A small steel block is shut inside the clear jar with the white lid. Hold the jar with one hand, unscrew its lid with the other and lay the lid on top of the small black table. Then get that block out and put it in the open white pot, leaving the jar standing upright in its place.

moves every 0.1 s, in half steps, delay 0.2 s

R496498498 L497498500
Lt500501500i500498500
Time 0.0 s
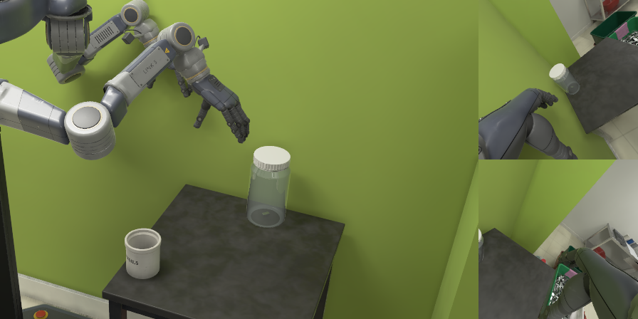C531 R506688603500600500595500468096t515488623i521606624m504606625r487607622l472604602e439666550 L466711702500600500405500532096t515512623i521394624m504394625r487393622l472396602e385709727

Lt500508497i500491496m500495498r500498499
Lt499515492i500484491m500490494r500492495l499495497
Lt502520487i500480486m500482488r500483489l499489492
Lt503516487i500484488m500482486r500482487l498483485
Lt500509491i500490490l499487488
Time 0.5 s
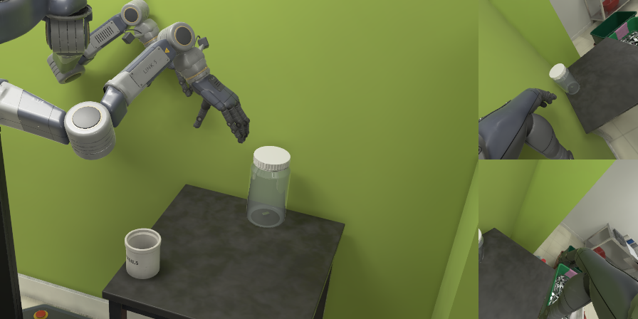C531 R506688603500600500595500468096t515488623i521606624m504606625r487607622l472604602e439666550 L466711702500600500405500532096t515527615i521380617m504383619r487384616l471390599e385709728

Lt500504495m500493494r500493494
Lt497501498i500498497m500497498r500495496l499496495
Lt499500499l499497496
Rt500499499i500502499 Lt499500500
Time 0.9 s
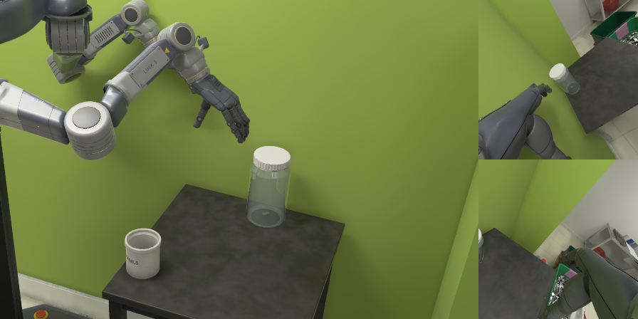C531 R506688603500600500595500468096t515488623i521606624m504606625r487607622l472604602e439666550 L466711702500600500405500532096t516536606i521370607m504370608r487371606l470378587e385709728

Rt500492497i500509496m500505498r500503499
Rt498485492i500517490m500512493r500509495l499505497
Rt500481488i500520487m500520487r500515490l499511492
Rt500484488i500517487m500514489r500516488l498517485
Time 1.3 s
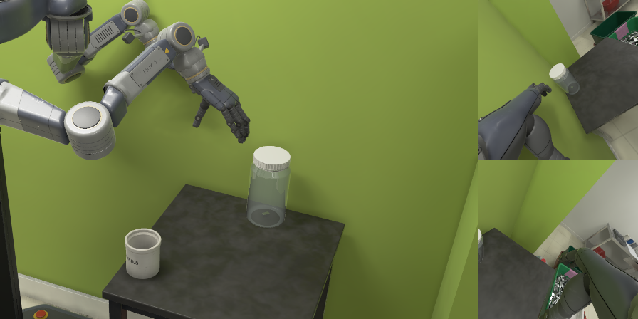C531 R506688603500600500595500468096t515480620i521612621m504612623r487610620l472606602e439666550 L466711702500600500405500532096t515536606i521370607m504369608r487369604l470377586e385709728

Rt499490491i500510490m500510491l499513488
Rt500496495i500505494m500506494r500508493
Rr500506495l499504495
Rl499503496
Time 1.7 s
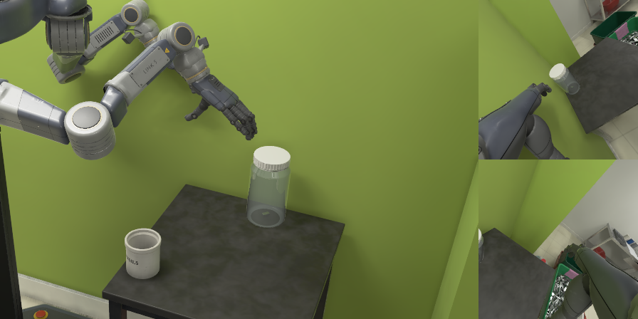C531 R506688603500600500595500468096t514464607i521629608m504628610r487627608l470622587e439666550 L466711702500600500405500532096t515536606i521370607m504369608r487369604l470377586e385709728

Le496492505
Le487480512
Le480470517
R496502501t500505504i500494505m500494505r500494505l502495506 L497504490496500498500m500501500r500503503l501500500
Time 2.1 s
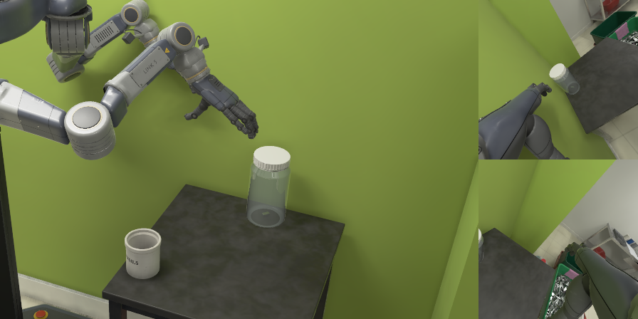C531 R506688603500600500595500468096t515464607i521630607m504630608r487631604l470623586e439665550 L466711702500600500405500532096t515536606i521370607m504369608r487369604l470377586e384708728

R494510505500504500500t500510509i500491508m500491508r500491508l501497503 L500518466485496493500t500496503i500503502m500502501
R491516512500508500500t500508507i500496502m500498501r500495505 L502534439475492489500t500499501i500501501m500501500e478562437
R489520513500510500500t501500500i500497502m500497502r500497502l501498502 L502546419464490484500t500495504i500503502m500502501e464578400
R489522513500510500500t500500499i500496504m500496504r500496503 L504550410458490484500t500490507i500506504m500504502e459582366
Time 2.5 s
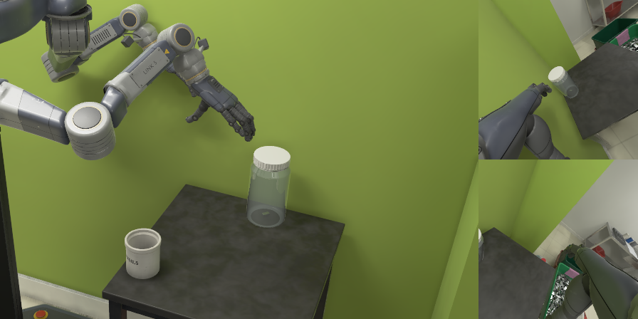C531 R505690604500600500594500466096t515471613i521623613m504624614r487624610l471618591e440666550 L466714697503600492405505530096t515534608i521372608m504371609r487371607l470377586e381708727

R488520511502508499500i500498503m500496504l500499501 L504542420465490486500t500501500i500499500m500499500e463562368
R490518510502506499500t500502502i500497503m500496503 L505534432471492487500t500498502i500501501m500500501e454524404
R491516512499506498500i500498501 L504532438472492489500t500505497i500498500e437486455
R490522517499510498500t500501501 L511536445467484485500i500499500l500500499e429468471
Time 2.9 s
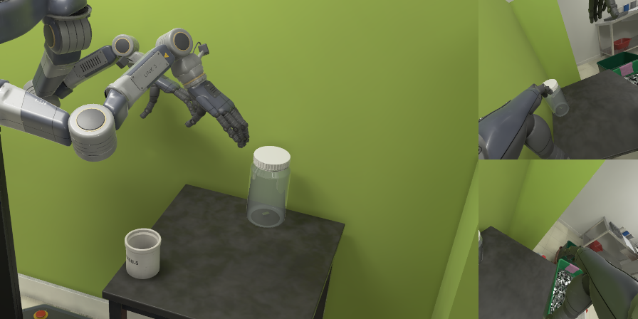C531 R503695607500600501591500459096t515472613i521620616m504620617r487620614l472616593e440669554 L469724676517592463404524517096t515531611i521373610m504372610r487372607l470378587e369724697

R487530522500514500500t500502501 L523536451458476484500i500499499e439472468
R484534522500514500500t500507503i500495502m500497501 L535528467457468482500
R484536522500514500500t500499500i500500499m501500500 L544520485457464482500
R485538523500516500500t500499500i500501499m500501500 L550512500460462482500
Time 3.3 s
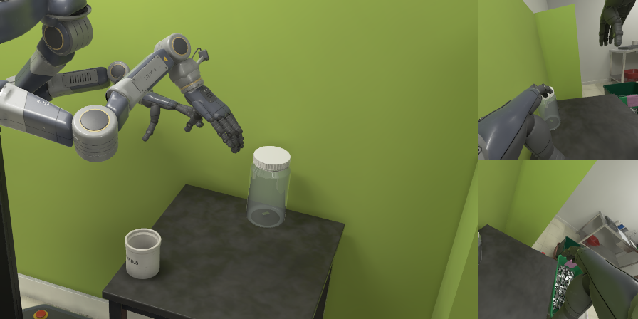C531 R501701612500600500587500451096t515475616i521617617m504618618r487620614l472616593e441672558 L475731665536575444408538491096t515533610i521373609m504373610r487372607l471379589e357719689

R485536523500516500500 L554506510461458484500
R483536525500514500500i500501500 L554502513462458486500
R485536523500514500500 L554500513461458484500
R484534522500514500500 L555502514463458483500e538520524
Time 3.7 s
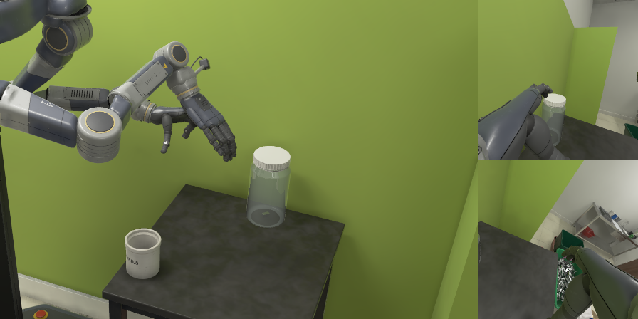C531 R498710617500600500581500441096t515475616i521618616m504619618r487620614l472616593e441676565 L488732666562550440421539452096t515533609i521373609m504373610r487372607l471380589e359722683

R485532521500514500500 L555504514464458484500e550524530
R487530519500512500500 L556498509463458483500e559532499
R487528517500512500500 L557504510462458486500e567536473
R488524514500510500500 L560508508462458486500e577538466
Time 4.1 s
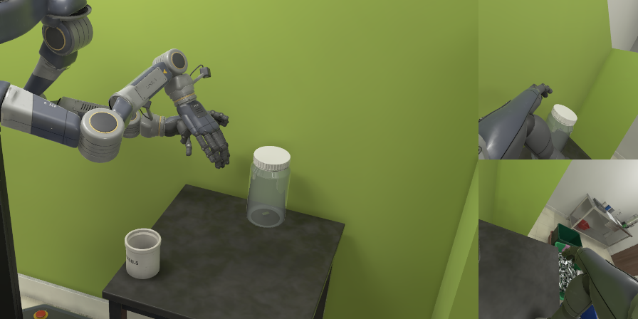C531 R495718622500600500574500433096t515475616i521618616m504619618r487620614l472616593e441680571 L502731670584525452446528420096t515533609i521373609m504373610r487372607l471380589e369727686

R489520513500508500500 L563516508464458484500
R489518513500508500500 L565532507468462486500
R491516512502508499500 L564546503473470490500
R493514510502506499500 L549550499484482495500
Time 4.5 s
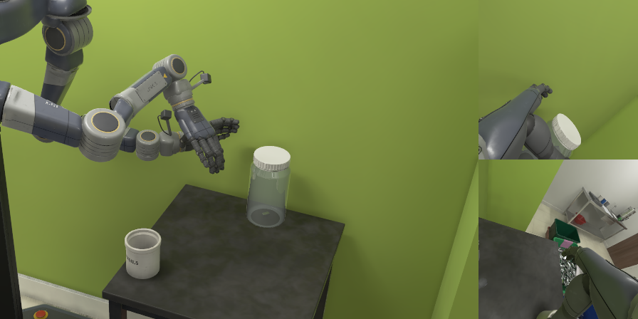C531 R494723625500600500569500428096t515475616i521618616m504619618r487620614l472616593e440682576 L518735672597505476476507403096t515533609i521373609m504373611r487372607l471380589e388735677

R493512508500504500500e500498510 L530546497493492498500
R494506505500504500500 L513528498
R494500502 L502508499500498500500
hold
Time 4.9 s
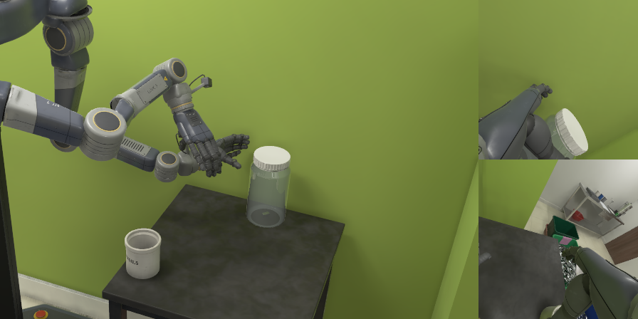C531 R493726628500600500566500425096t515475616i521618616m504619618r487620614l472616593e440682578 L526745672599500485485500401096t515533609i521373609m504373611r487372607l471380589e399736672

hold
L497498500
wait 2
R496496498 L494498499
hold
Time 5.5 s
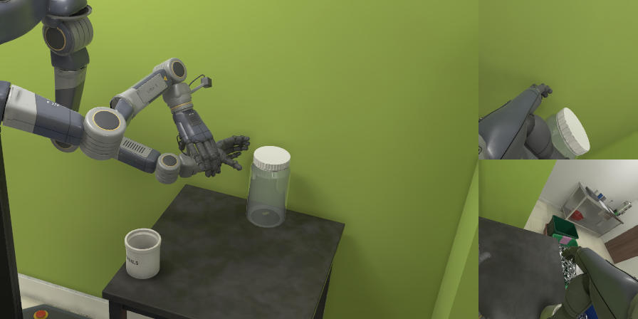C531 R493726628500600500566500425096t515475616i521618616m504619618r487620614l472616593e440682578 L526745673599500485485500401096t515533609i521373609m504373611r487372607l471380589e399736672

hold
hold
L510518497
L522542493
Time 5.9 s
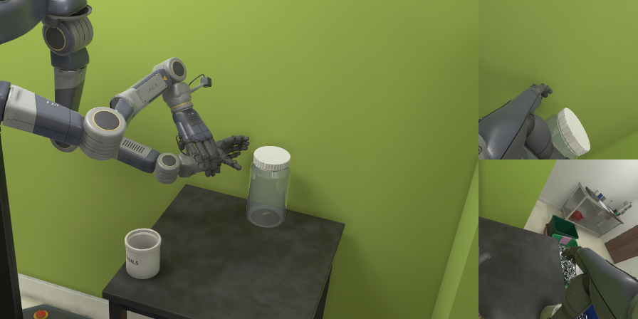C531 R493725628500600500566500425096t515475616i521618616m504619618r487620614l472616593e440682578 L526745673599500485485500401096t515533609i521373609m504373611r487372607l471380589e398736672

R498500497 L532558494
L540562493
L547550490
L550532490t500498502i500503502m500502502r500503502l500499499
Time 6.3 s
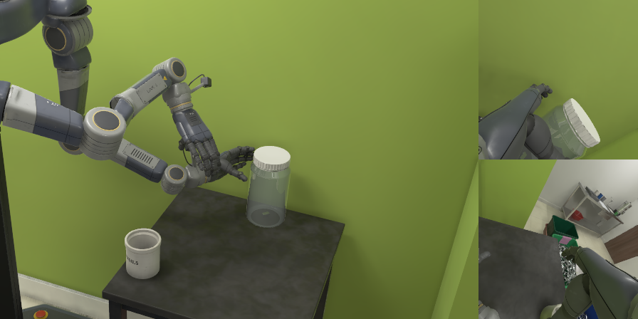C531 R493725627500600500566500425096t515475616i521618616m504619618r487620614l472616593e440682578 L533757672599500485485500401096t515533609i521373609m504373611r487372607l471380589e408736668

L543516491t500496502i500501501m500501500
L531508495t500498502i500502502m500503502r500504503l501502502
L515502497t500496503i500504504m500504504r500503503
Lt500497502i500502501m500501501
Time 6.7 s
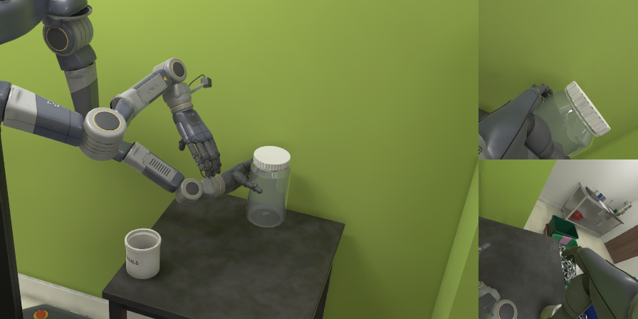C531 R493726627500600500566500425096t515475616i521618616m504619618r487620614l472616593e440682578 L543762670599500485485500401096t515531611i521374611m504374611r487375610l471380589e421733664

L497496500t500487507i500507503m500504501
R497498500 Lt500499501i500501501m500501501r500501500
Lt500496502i500505503m500503502r500503502l500502502
Lr500501500l500499500
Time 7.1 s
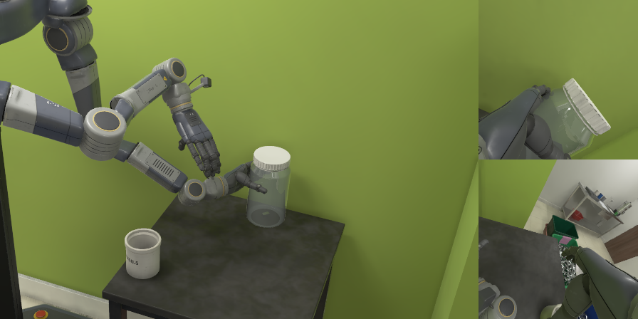C531 R492725627500600500566500425096t515475616i521618616m504619618r487620614l472616593e440682578 L544762670599500485485500401096t515522617i521380614m504378614r487377612l471382591e422733664

Lt500495503i500505503m500503502r500499499
Lt500502499i500499501m500502502r500502501l500502502
Lt500501499i500498499m500499500r500505504l500504504
Lt500492503i500503501m500502501r500502502l500501501
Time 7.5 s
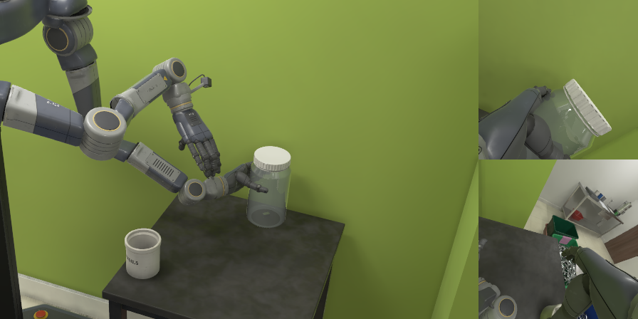C531 R493725627500600500566500425096t515475616i521618616m504619618r487620614l472616593e440682578 L544762670599500485485500401096t515521618i521383616m504380616r487378612l472382592e422733664

Lt500502499i500500501m500500501
Lt500503500i500501502m500503503r500502501l500502501
Lt500501500i500499500m500500501
Lt500487505i500506502m500504501
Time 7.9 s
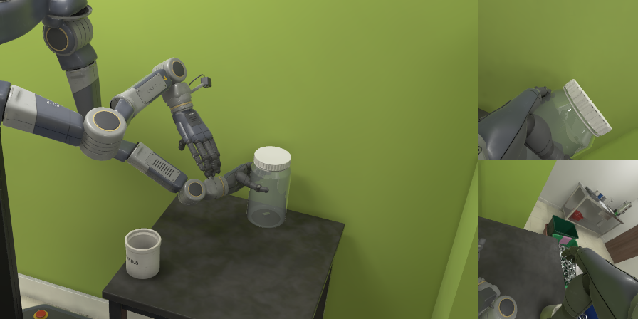C531 R493725627500600500566500425096t515475616i521618616m504619618r487620614l472616593e440682578 L544762670599500485485500401096t515520618i521382617m504381618r488381614l472384594e422733664

Lt500478506i500511503m500506501
Lt500484504i500508503r500504503l500503503
Lt501478504i500514505m500507502
Lt501475504i499516505m500509502
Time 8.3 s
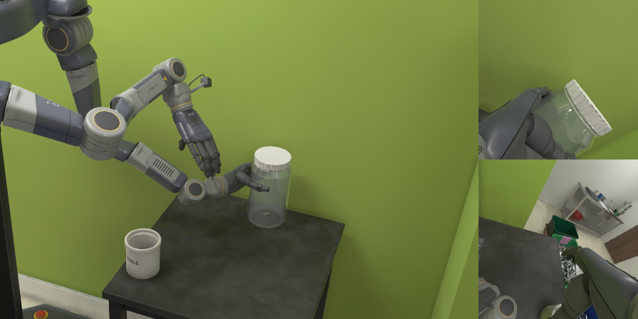C531 R493725627500600500566500425096t515475616i521618616m504619618r487620614l472616593e440682578 L544762670599500485485500401096t515513621i521385618m504385619r488384616l472387595e422733664

Li499516505r500506502
Lt500475503m500508502r500506502
Li500516505m500508502
Lt499474503i500516505r500504501
hold
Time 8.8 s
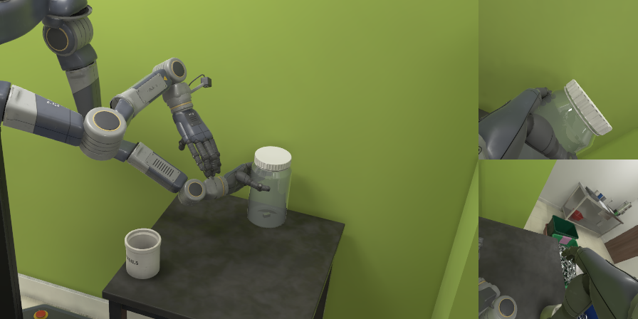C531 R493725627500600500566500425096t515475616i521618616m504619618r487620614l472616593e440682578 L544762670599500485485500401096t515512621i521387619m504387620r488387618l472390598e422733664

hold
hold
Lr500502501l500501501
hold
L498496497
Lr500503501l501503502
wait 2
L490486493
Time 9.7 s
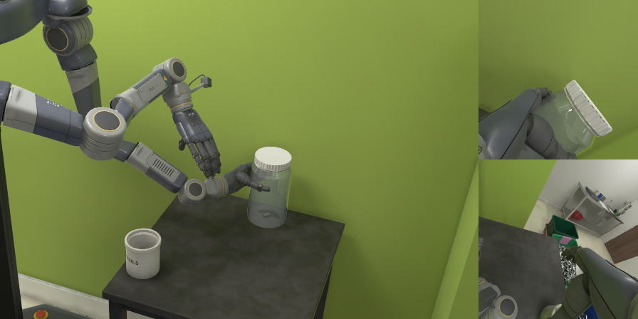C531 R493725627500600500566500425096t515475616i521618616m504619618r487620614l472616593e440682578 L544762669599500485485500401096t515511622i521387619m504387620r487387618l472391599e422733664

L478476484
L463472473500502500500
L451470464500506500500i500517505m501508502r501503501l500501500
L440478455500510500500
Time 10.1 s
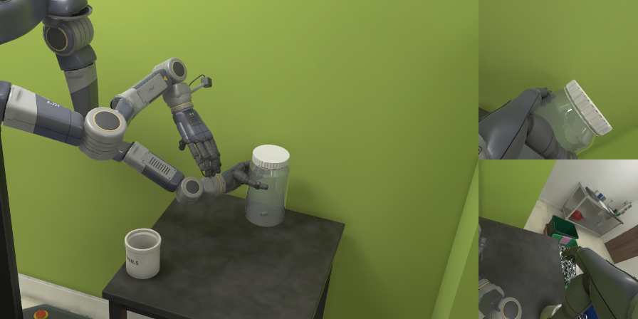C531 R493725627500600500566500425096t515475616i521618616m504619618r487620614l472616593e440682578 L539758666599500485485500401096t516511622i521387619m504387620r487387618l472391599e416734665

L430490445500512497500
L425496441500514497500
L423498440500516500500
L422498441500518500500
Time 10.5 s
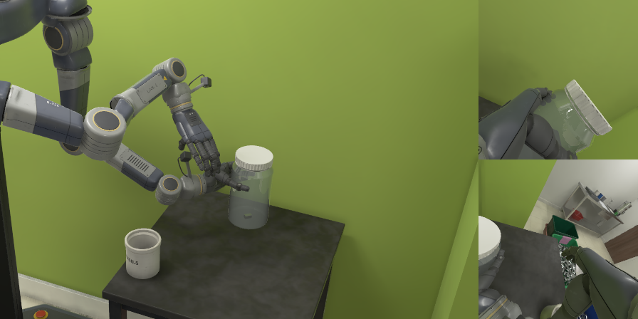C531 R492725627500600500566500425096t515475616i521618616m504619618r487620614l472616593e440682578 L525756655597500476476500403096t515510622i521387619m504387620r488386618l472392599e403736670

L422498441500518497500t498475502m500509502l499501501
L422498441500516497500
L423498440500516500500
L426498440500516500500
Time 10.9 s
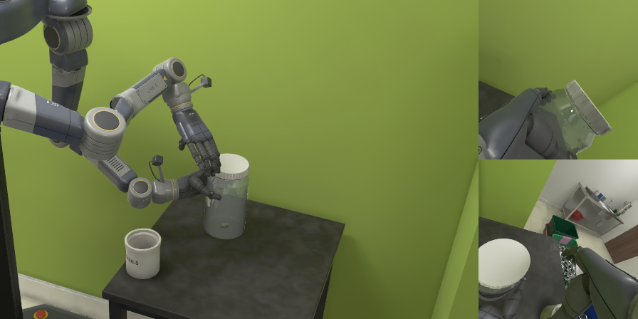C531 R492725627500600500566500425096t515475616i521618616m504619618r487620614l472616593e440682578 L509756643594500465465500406096t515510622i521387619m504387620r488386618l471392599e395736677

L431502447500514500500
L445512459500512497500
L460524470500510497500
L477528482
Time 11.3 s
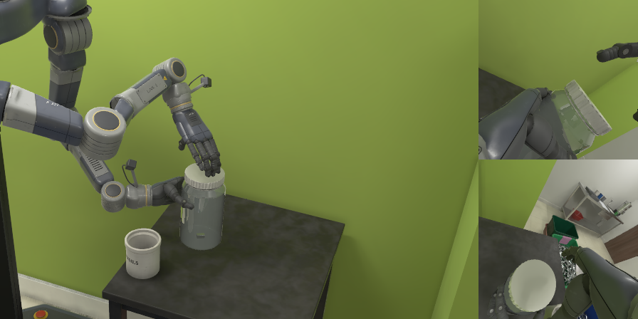C531 R492725627500600500566500425096t515475616i521618616m504619618r487620614l472616593e440682578 L492757630589500454454500411096t515510622i521387619m504387620r488386618l471392599e390734684

L491526492
L498514497
hold
hold
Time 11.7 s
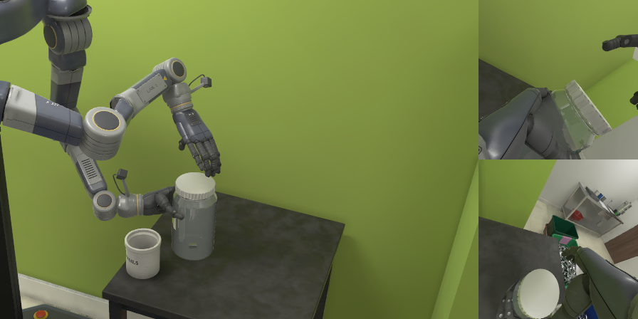C531 R493725627500600500566500425096t515475616i521618616m504619618r487620614l472616593e440682578 L490762627588500452452500412096t515510622i521387619m504387620r488386618l471392599e392735683

R497516500t500503501m500499500r500498502l500498502 L498502501t498473502i500520505m500511502r500504501l501500501
R496534501t500506502i500497501m500498500 Lt498472502i500521506
R496546501t500501501i500498502m500498502r500498501 Ll501502501
R496552501t500502501i500499501m500499501 L499502498l500501501
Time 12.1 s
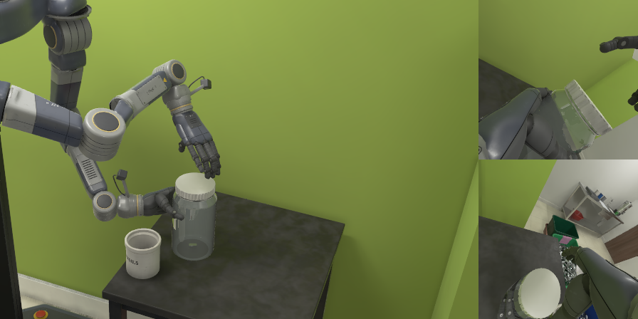C531 R492728628500600500566500425096t515476616i521618616m504619618r487619615l472615594e439683578 L490762627588500452452500412096t515511622i521387619m504387620r488386618l472391599e392735683

R496552501t500508503i500496502m500498501 Li499520505l500501501
R497544500t500501500i500498501m500499500 L497504500
R498536497t500497499i500501500
R499526498t500498500i500498502m500497503r500496503l500496503
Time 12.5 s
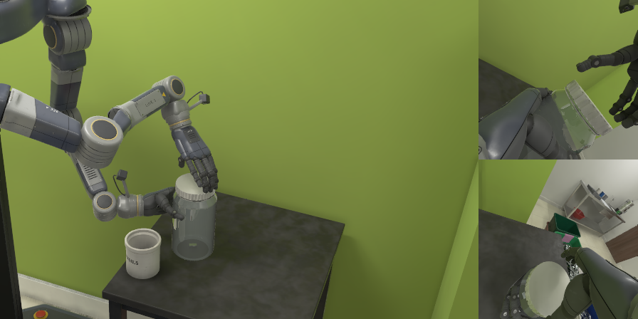C531 R492740628500600500566500425096t515483619i521614619m504616619r487617615l472614595e437690579 L490762627588499452452500412096t516511622i522387619m504387620r488387618l472390598e392735683

R499514498t500509505i500489506m500489506r500488506l500489508e500500500 L499504498
R497504500i500487507m500488506r500488505
Rt500508504i500487504m500488503r500488503
Rt500503501i500499500m500501500r500495501l501496502
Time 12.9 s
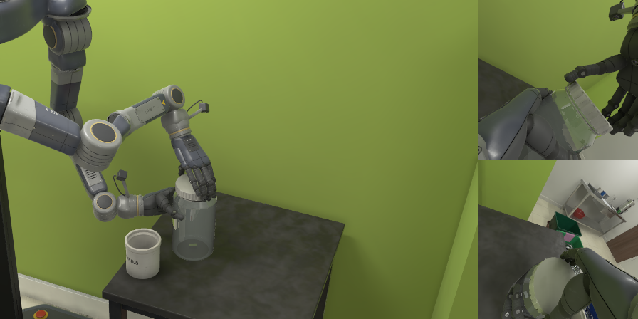C531 R492744628500600500566500425096t515486622i521607623m504607624r488607621l472605602e437691579 L490762627588500452452501412096t516511622i522387619m505387620r488387618l472390598e392735683

Rt500512502i500494502m500501500
Rt501528503i499487503m500496500
Rt501539502i499479504m500490501
Rt501533502m500492501
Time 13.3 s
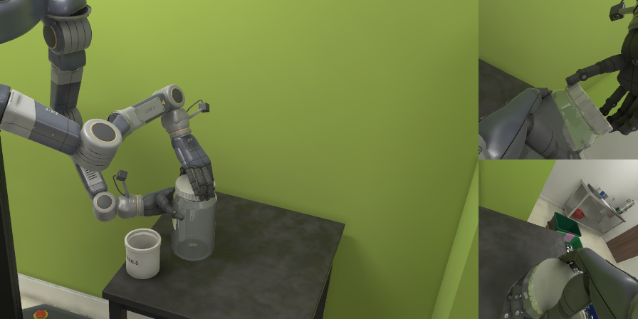C531 R492744628500600500566500425096t515489623i521607624m504605625r488602621l472601604e437691579 L490762627588500452452501412096t516511622i522387619m505387620r488387618l472390599e392735683

Rt500527503i499482505m500493501
Rt500523502i499484504m500494500 Lt496472502m500510502
Rt500522502
Ri499483504
Rt500528502i499479505m501492501 L499506498
Rt500532502i499477505m501491501 L503508498
R499504498500498500500t500534502i499476505m501490501 L506512495
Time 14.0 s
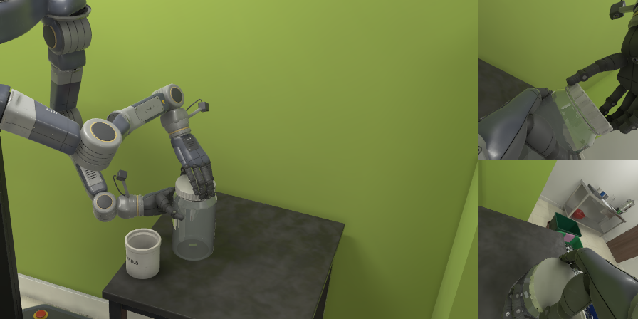C531 R492744628500600500566500425096t515490623i521608623m504605625r487602621l472601604e437690579 L490762627588500452452501412096t516511622i522387619m505387620r488387618l472390599e392735683

R499504498500486500500 Lt494473502
R497504500498474501500i498476505
R497504500498458501500
R497504502501442502500t493534501
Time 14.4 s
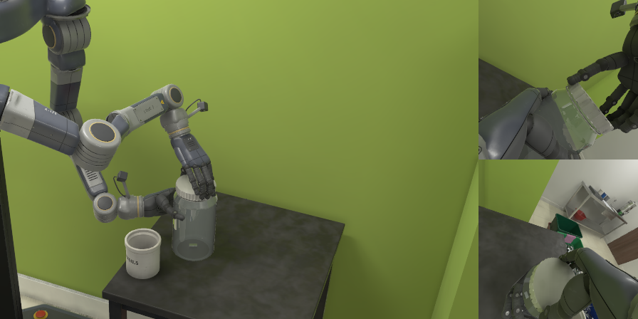C531 R492744628501600500571499429096t519490623i521607624m503604625r487602621l472601604e437691576 L490763627588499453453501412096t518511622i523387619m506387620r489387618l473390598e393735682

R494504505500424503500t487534501i502477505m503492501e494504425
R492504503498410501500t484533501i504477505e491498410
R492504503501402502500t483533500e484500407 L500508497t492473501r500503501
R491504502500402503500i502476505m503490500r500494501e480496413 L499508498
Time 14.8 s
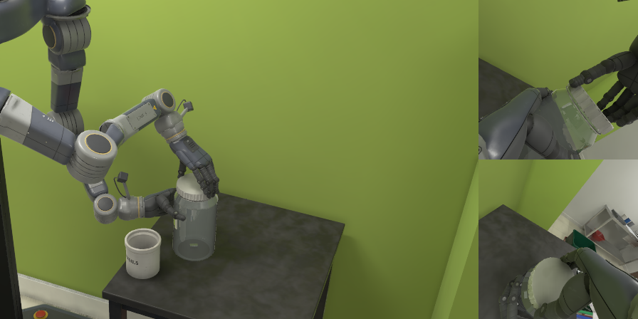C531 R492743628501600500591499459096t524491623i518607623m502604625r487602621l472601604e436692566 L490763627589499455455501411096t518511622i523387619m506388620r488387618l473390598e393735681

R490506497498404501500t497532501m501488501e482490424 L497506500
R492506496500408503500e485486439
R492506496500416503500t503532502i498477505m499488501e492474456 L497506502
R492504496500424503500t504532502r500496501e498474474 L497504502
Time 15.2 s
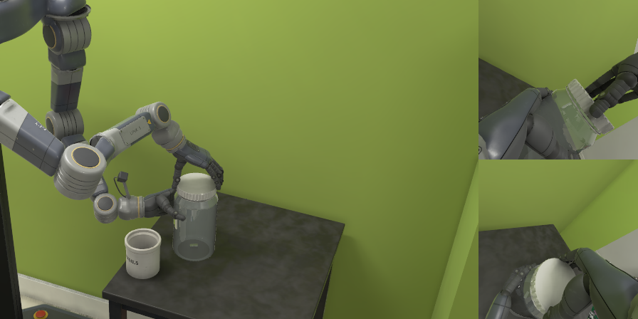C531 R491743628501600500593499537096t509491623i523607624m506606625r487603621l472601604e432689546 L490763627588499453453501412096t517510622i523387619m505388620r489387618l473390598e393735682

R494504495498428504500t505530502i498479504m499490500e500488490 L497504502t491474501m499511502r501503501
R495504496497428502500e502502506 L495504504
R495504496498428501500t503528502i499480504m500492501r501497501
R495506496497424502500
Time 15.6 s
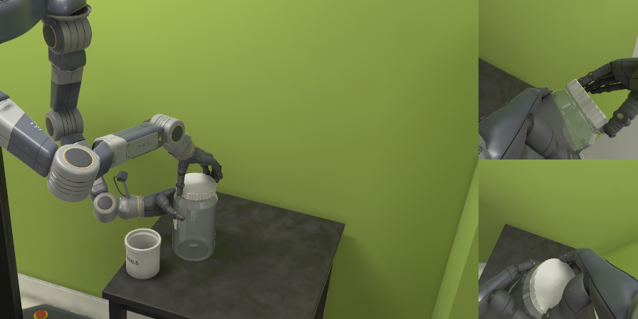C531 R491743628501600500563499577096t512490623i521606624m505605625r487602622l472601604e432686542 L490763627588499453453501412096t517510622i522387619m505388620r488387618l472390599e392735682

R498506497497418502500t500530502i499479504m500491501 L497504502
R496506498498426501500t500532502i499478505m500490501r501496501
R496506498498444501500t499531503i500480505m500491501
R494506499498464501500t500513503i500492503m500496501r500499500
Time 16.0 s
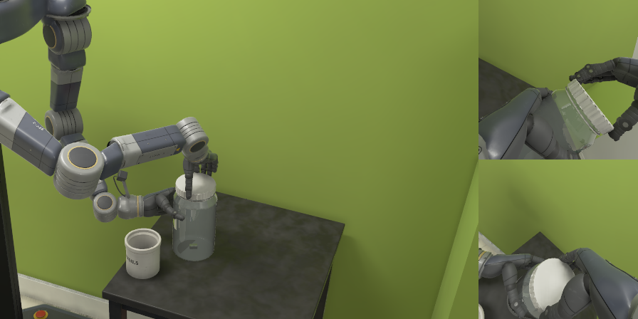C531 R491743627501600500505499600096t515490623i521606624m504605625r487602622l472601604e435688552 L490762627588499453453500412096t516510622i522387619m505388621r489387618l472390599e392734683

R494506499498482501500t500500501i500501500m500501500r500501500
Rt501500500i500503499m500503500r500503500l500502499
Rt501500500i500504498m500504499r500503500l500504498 L497504502t492475501i498520505l501503502
R497502500t501500500i500504498m500504498r500504499l500505497
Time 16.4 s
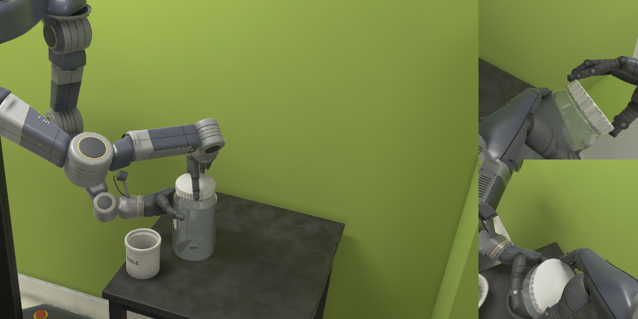C531 R490743627500600500483500598096t514486622i520607624m504605625r487602622l472601604e437687557 L490762627588499453453500412096t516510622i522387619m505388621r489387618l472390599e392734683

Rt501495498i501512494m500509495r500510496l500507495
Rt500493495i501508494m500506496r500510496
Ri501508495
Rt500498499i500499500r501502498l499503498
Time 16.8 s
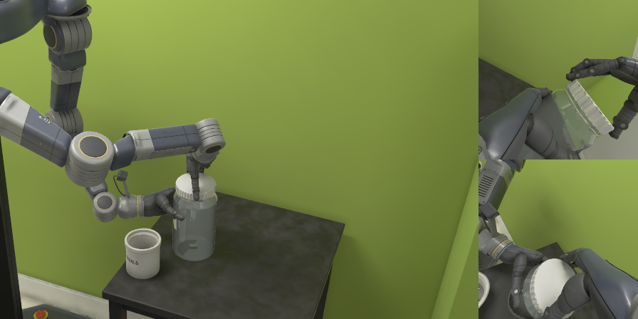C531 R490744627500600500482500598096t515482621i521613621m504613622r487610620l473606601e437687557 L490762627588499452452500412096t516510622i522387619m505388621r489387618l472390599e392734683

Ri500498501
R499500498500502500500t502501500l499504497e500496497
R498500501500520500500t500502500e495496476
R498498501499542498500
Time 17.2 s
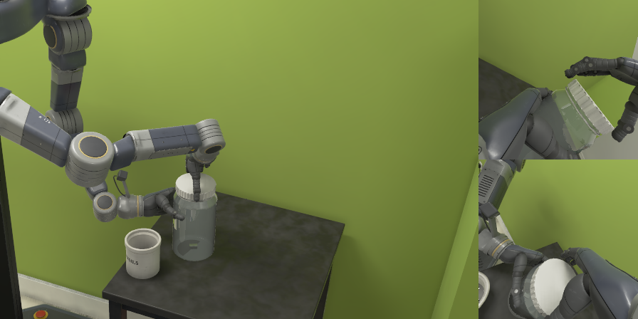C531 R490744627500600500482500598096t515478619i521614620m504614621r488614617l472608600e437686557 L490762627588499452452500412096t516510622i522387619m505388621r489387618l472390599e392735683

R497498500499562498500l499503497
R498500501500576500500
R498500504502580499500
R496498505502578499500e483512473
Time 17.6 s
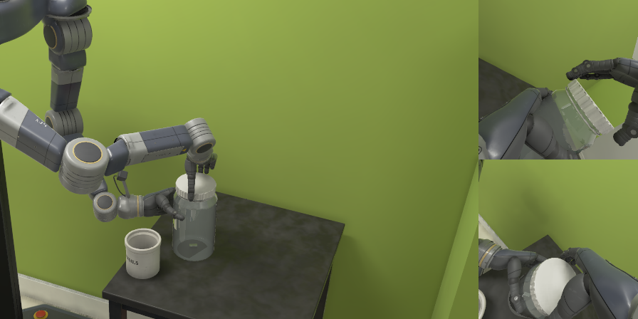C531 R490744627500600499519501598096t515480619i521614620m504614621r488614617l472609599e433687546 L490762627588499452452500412096t516510622i522387619m505388621r489387618l473390599e392735683

R498498504503578500500e478546497
R501498504503580500500l500502498e474572522
R503498500500582500500e481562539
R503500500498590501500
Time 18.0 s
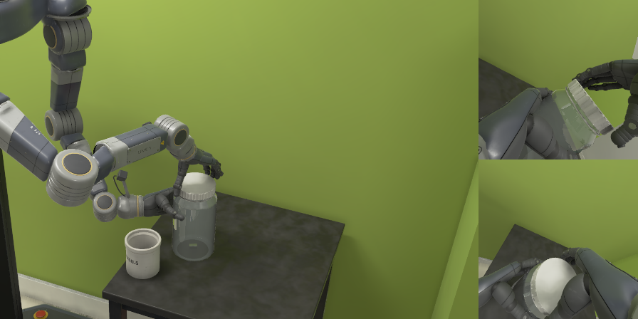C531 R490744628500600500571500570096t515481619i521614620m504614621r488614617l472609599e428696545 L490762627588499452452500412096t516510622i522387619m505388621r489387618l473390599e392735683

R503502500498596501500
R503502500497600500500e518506576
R503500500497600500500
R502498499497600500500e522488593 Lt493475501i498521505r500504502l500503502
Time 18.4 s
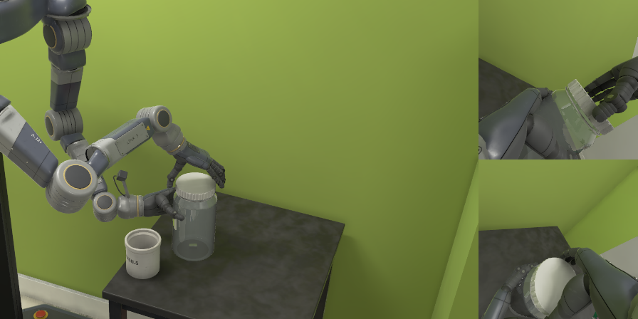C531 R491744628500600501600500509096t515481619i521614620m504614621r488614617l473608599e429701558 L490762627588499452452500412096t516510622i522387619m505388621r489387618l473390599e392734683

R500500497498596501500t500502502i500497502m500497502r500498502l499498502
R500500497498578501500t500504503i500495503m500496503r500497503
R499500498498558501500t500507504i500492504m500493504r500493504l499496503 Lt494475501r501506502
R496498498500532500500t500513504i500488504m500488503r500487503l500495503
